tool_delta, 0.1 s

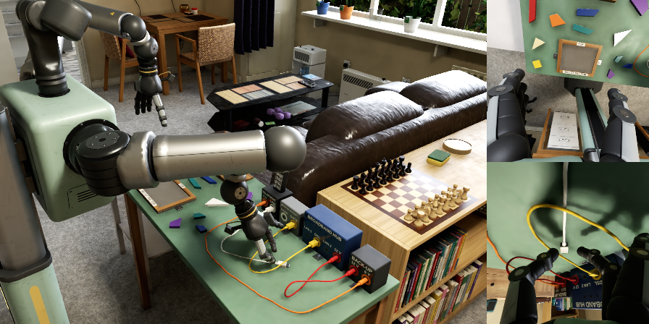R 88 818 925, 47 88 -7, 17 -1 99, 29, tips 0 -24 145, 23 100 131, 0 22 147, -23 102 129. L -309 558 1328, 0 100 0, 63 0 -78, 126, tips 0 76 145, 23 -74 147, 0 -74 147, -23 -74 147. Base. Camera 857, 0 49 87, 100 0 0

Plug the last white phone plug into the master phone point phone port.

R503498516500500500501t500499500i500502498m500500500r500500500 L500500500500500500500
